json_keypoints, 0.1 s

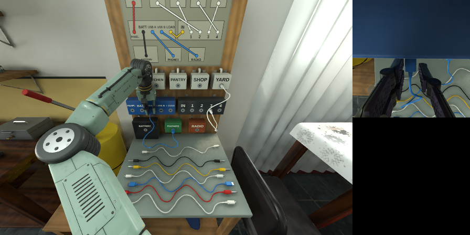R 834 147 248, 25 0 -97, 1 -100 0, 24. Base. Head 0 33. Camera 246 0 579, 84 0 -54, 0 -100 0
{"arm": {"points": [804.2, 147.0, 364.2, 833.8, 169.1, 247.9, 834.3, 124.8, 248.0]}, "base": [0.0, 0.0, 0.000], "head": [0.000, 0.570]}

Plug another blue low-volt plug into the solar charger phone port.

{"arm": {"points": [802.5, 147.6, 364.9, 832.9, 170.9, 248.8, 833.2, 124.0, 249.0]}, "head": [0.001, 0.570]}
